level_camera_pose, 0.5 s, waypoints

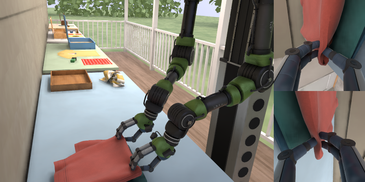R -48 522 877, -83 49 -27, -47 -87 -15, 2, tips 0 -12 142, 12 7 146, -12 7 147. L 14 521 686, -83 50 -27, 47 87 16, 1, tips 0 13 142, 12 -5 146, -12 -6 147. Base. Camera 598, 1 34 94, 100 -4 0
R488631469417549473453413485002t500500500i500500500m500500500 L503630422417550473547587516001t500500500i500500500m500500500 B500500500

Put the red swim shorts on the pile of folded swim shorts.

R493636471417550473453413485000t500528484i500476486m500473484 L508636423417550473547587516000t500472484i500526484m500527484
